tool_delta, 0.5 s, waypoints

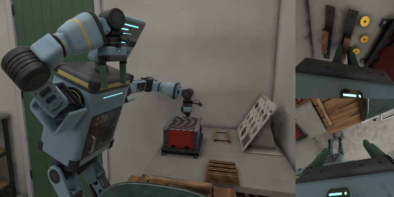R -118 90 824, 0 100 0, -41 0 -91, 110. L 272 469 1614, 0 100 0, -28 0 -96, 17. Base. Camera 532, 0 18 98, 100 2 0

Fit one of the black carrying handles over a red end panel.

R500500500 L506584375501501500483 B500500500
